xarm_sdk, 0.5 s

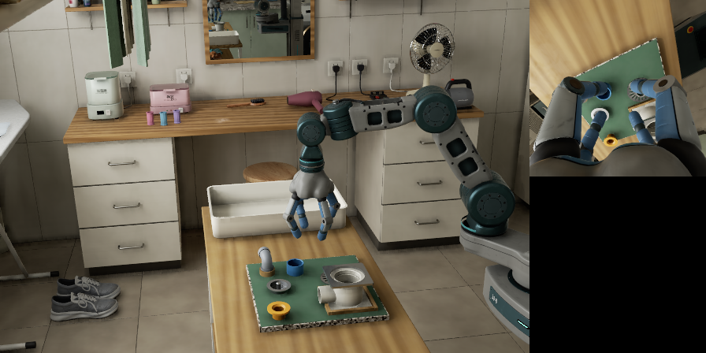R 534 -290 955, -1 1 -100, -23 97 1, 61, tips 0 -37 158, 42 0 158, 0 43 158, -43 0 158. Base. Camera 1031 1135 1675, -24 -90 -36, -96 26 -3
arm.set_servo_cartesian([533.7, -290.4, 954.8, 179.5, -0.4, -167.0])
arm.set_gripper_position(321)
arm.move_thumb(0.0, -36.9, 157.8)
arm.move_index(42.1, 0.0, 157.9)
arm.move_middle(0.0, 42.7, 157.9)
arm.move_ring(-42.7, 0.0, 157.9)
base.move(0.0, 0.0, 0.0)

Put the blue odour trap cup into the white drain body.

arm.set_servo_cartesian([577.2, -287.8, 916.8, 179.9, 0.1, -165.3])
arm.set_gripper_position(94)
arm.move_thumb(0.0, -18.3, 156.9)
arm.move_index(17.3, 0.0, 157.0)
arm.move_middle(0.0, 17.9, 157.0)
arm.move_ring(-18.0, 0.0, 157.0)
base.move(0.1, 0.0, 0.0)
